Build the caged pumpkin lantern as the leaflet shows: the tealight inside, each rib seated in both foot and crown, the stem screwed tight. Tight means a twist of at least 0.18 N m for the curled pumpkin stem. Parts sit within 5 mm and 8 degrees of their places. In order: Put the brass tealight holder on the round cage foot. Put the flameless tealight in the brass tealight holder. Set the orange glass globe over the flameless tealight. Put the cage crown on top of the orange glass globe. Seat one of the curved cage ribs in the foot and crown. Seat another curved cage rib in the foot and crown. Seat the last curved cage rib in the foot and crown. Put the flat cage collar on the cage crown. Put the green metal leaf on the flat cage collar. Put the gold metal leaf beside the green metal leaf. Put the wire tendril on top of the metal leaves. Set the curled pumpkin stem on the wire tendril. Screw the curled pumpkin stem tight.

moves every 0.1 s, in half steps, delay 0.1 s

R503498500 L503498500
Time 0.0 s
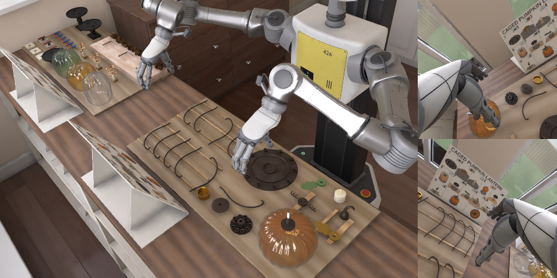C543 R436707557500600500424500436104t509490633i525612635m507613635r489613631e459692652 L511703451500600500577500564104t509510633i525388635m507387635r489387631e605694439

R503494500 L503496500
R502486501e498492496 L502488501e497492500
R502476501e500480497 L503476503e497478500
R504466501e498472496 L503466503e497472500
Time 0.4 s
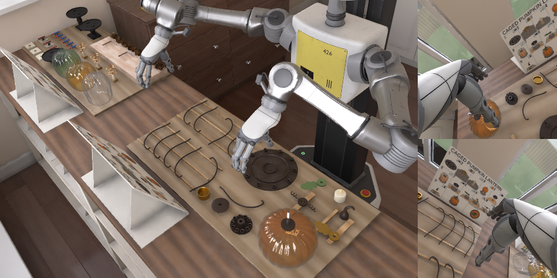C543 R436705556500600500424500436104t509490633i525612635m507613635r489613631e459691652 L511701451500600500577500564104t509510633i525388635m507387635r489387631e605693439

R504458501e498464493 L504458501e494466501
R503450500e498458493 L503450500e494456501
R502448501e498456493 L503448500e496454502
R502456501e499462494 L503456500e497460500
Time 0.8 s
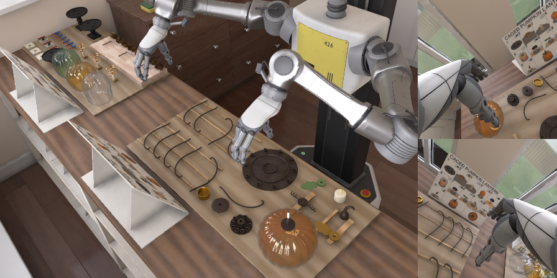C543 R436695556500600500424500436104t509490633i525612635m507613635r489613631e459683652 L511692451500600500577500564104t509510633i525388635m507387635r489387631e604685439

R504466501e498470496 L503468500e497470500
R503464500e498468496 L502466501e497468500
R503462500e498466496 L502462501e497466500
R504462501e498466496 L504462501e497466500
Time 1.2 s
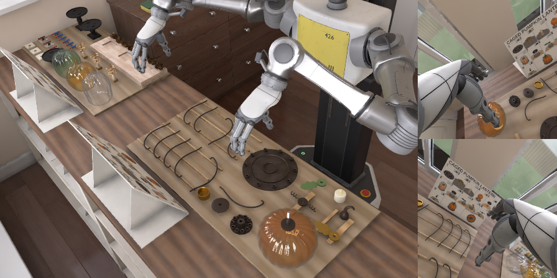C543 R436687556500600500424500436104t509490633i525612635m507613635r489613631e459675652 L511684451500600500577500564104t509510633i525388635m507387635r489387631e604677439

R504458501e497464495 L504458501e497464500
R503456500e497460495 L503456500e497460500
R502456501e498458496 L503456500e497458500
R502452501e498456496 L503454500e497458500
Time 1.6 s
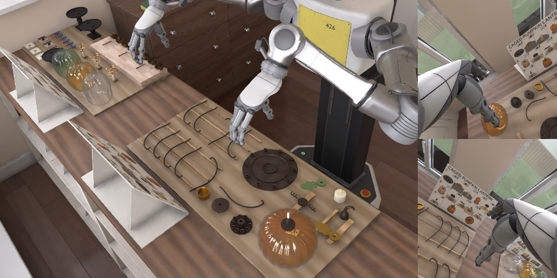C543 R436679556500600500424500436104t509490633i525612635m507613635r489613631e459666651 L511675451500600500577500564104t509510633i525388635m507387635r489387631e604668439

R503452500e498458496 L503454503e497458500
R504456501e498460496 L503456503e497460500
R504456501e498460496 L503456500e497460500
R503452500e498458493 L503452500e496458502
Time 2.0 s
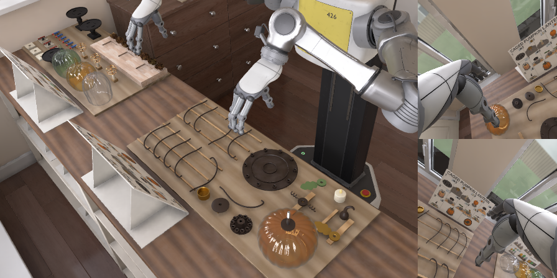C543 R436669557500600500424500436104t509490633i525612635m507613635r489613631e459656652 L511665451500600500577500564104t509510633i525388635m507387635r489387631e604658439

R503460500e498464493 L503460500e497464500
R502462501e498466496 L503464500e497466500
R502460501e498464496 L502462501e497464500
R504462501e498466496 L503462503e497466500
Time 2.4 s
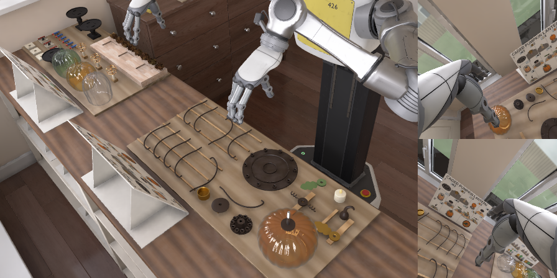C543 R436660557500600500424500436104t509490633i525612635m507613635r489613631e459648652 L511657451500600500577500564104t509510633i525388635m507387635r489387631e604650439

R504470501e498470496 L504468501e498470499
R503478500e498476499 L504478501e500478500
hold
hold
